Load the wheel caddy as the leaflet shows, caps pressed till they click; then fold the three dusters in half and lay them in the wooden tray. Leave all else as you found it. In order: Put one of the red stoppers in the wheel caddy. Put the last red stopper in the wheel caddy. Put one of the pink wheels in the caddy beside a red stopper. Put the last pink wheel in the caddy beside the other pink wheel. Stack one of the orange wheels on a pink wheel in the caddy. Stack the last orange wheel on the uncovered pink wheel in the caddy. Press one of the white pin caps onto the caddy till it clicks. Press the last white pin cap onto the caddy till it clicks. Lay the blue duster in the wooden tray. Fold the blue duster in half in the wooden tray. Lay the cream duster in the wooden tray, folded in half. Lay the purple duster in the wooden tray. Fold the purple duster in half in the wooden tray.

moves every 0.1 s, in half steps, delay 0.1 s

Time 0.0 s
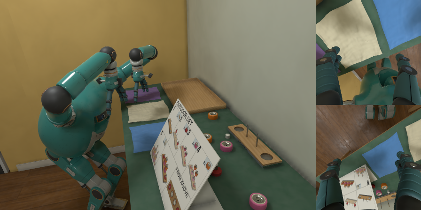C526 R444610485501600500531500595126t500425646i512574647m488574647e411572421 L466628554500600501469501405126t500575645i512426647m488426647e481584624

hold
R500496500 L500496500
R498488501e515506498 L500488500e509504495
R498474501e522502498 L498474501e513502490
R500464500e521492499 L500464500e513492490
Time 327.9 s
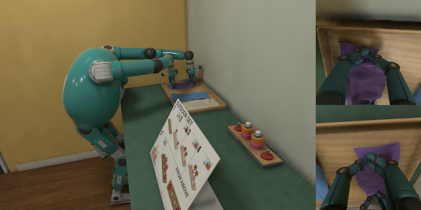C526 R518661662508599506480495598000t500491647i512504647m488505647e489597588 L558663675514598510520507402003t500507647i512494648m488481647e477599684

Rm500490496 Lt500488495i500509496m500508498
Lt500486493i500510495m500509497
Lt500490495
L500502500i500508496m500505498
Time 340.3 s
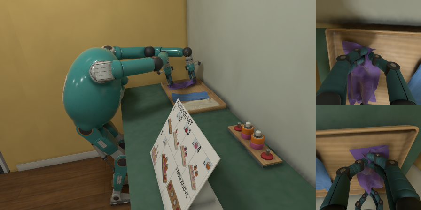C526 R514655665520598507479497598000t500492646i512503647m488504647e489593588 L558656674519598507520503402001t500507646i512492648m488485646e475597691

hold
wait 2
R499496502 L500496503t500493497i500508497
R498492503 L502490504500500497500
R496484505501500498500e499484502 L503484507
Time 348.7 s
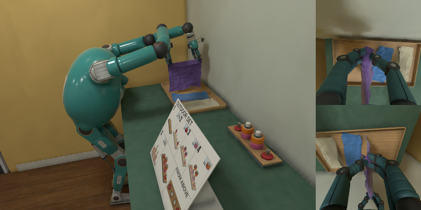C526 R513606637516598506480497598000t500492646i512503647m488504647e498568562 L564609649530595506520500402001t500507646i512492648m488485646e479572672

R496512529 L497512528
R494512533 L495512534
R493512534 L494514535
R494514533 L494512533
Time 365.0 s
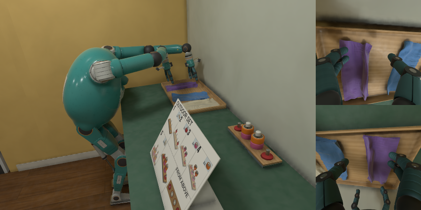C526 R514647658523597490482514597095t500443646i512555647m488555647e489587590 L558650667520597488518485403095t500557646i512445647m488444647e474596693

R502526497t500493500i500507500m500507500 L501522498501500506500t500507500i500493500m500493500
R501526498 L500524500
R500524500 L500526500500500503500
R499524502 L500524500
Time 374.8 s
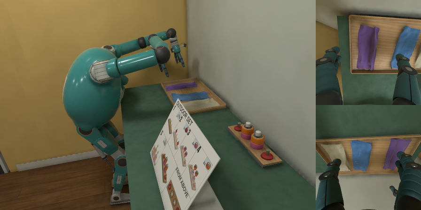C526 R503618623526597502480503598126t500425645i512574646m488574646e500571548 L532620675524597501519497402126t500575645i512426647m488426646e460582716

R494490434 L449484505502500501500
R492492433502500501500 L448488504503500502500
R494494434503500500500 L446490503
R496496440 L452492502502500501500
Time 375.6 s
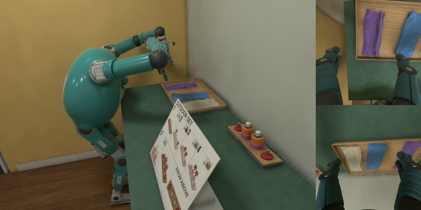C526 R501615597527596505480500598126t500425645i512574646m488574646e496570521 L512615676524597504519499402126t500575645i512426647m488426646e449579725

L497500500
hold
hold
hold
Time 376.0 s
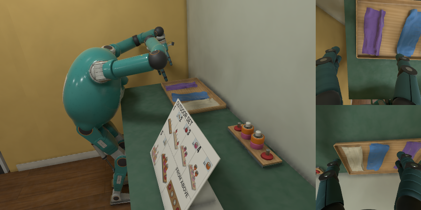C526 R500615596527596505480500598126t500425645i512574646m488574646e496570520 L511615676524597504519499402126t500575645i512426647m488426646e448579726

hold
hold
hold
hold
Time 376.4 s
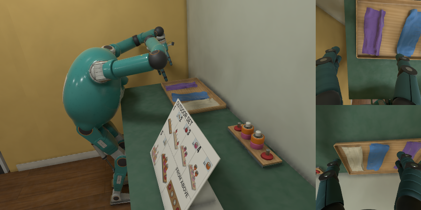C526 R500615596527596505480500598126t500425645i512574646m488574646e496570520 L511615676524597504519499402126t500575645i512426647m488426646e448579726

hold
hold
hold
hold
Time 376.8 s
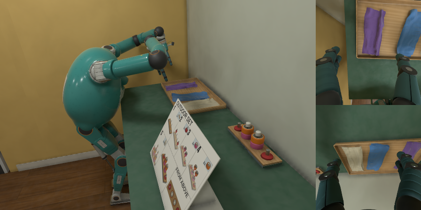C526 R500615596527596505480500598126t500425645i512574646m488574646e496570520 L511615676524597504519499402126t500575645i512426647m488426646e448579726

done
